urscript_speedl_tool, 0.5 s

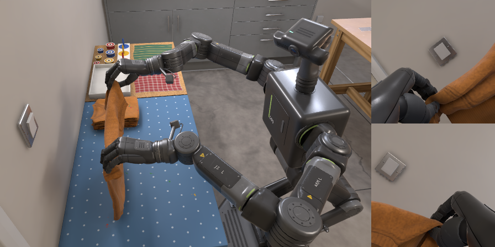R -236 552 807, -68 71 -18, -69 -70 -18, 0, tips 11 46 122, 17 55 125, 3 56 126, -12 49 122, -27 51 110. L -195 607 523, -70 71 -3, 71 70 3, 0, tips 15 -46 122, 22 -59 126, 4 -58 125, -12 -52 122, -28 -54 109. Base. Camera 1714, 1 66 75, 100 -2 0

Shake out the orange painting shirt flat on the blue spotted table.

speedl(in_tool([-0.015, 0.124, 0.071, -0.12, -0.01, 0.02]), a=5) # right
rq_move(255) # right
set_thumb([0.000, 0.000, 0.000]) # right
set_index([0.000, 0.000, 0.000]) # right
set_middle([0.000, 0.000, 0.000]) # right
set_ring([0.000, 0.000, 0.000]) # right
set_little([0.000, 0.000, 0.000]) # right
speedl(in_tool([-0.013, -0.119, 0.066, 0.13, -0.01, -0.01]), a=5) # left
rq_move(255) # left
set_thumb([-0.002, -0.002, 0.001]) # left
set_index([-0.002, 0.002, -0.001]) # left
set_middle([0.000, 0.000, 0.000]) # left
set_ring([0.000, 0.000, 0.000]) # left
set_little([0.000, 0.000, 0.000]) # left
set_base([0.000, 0.000, 0.000])
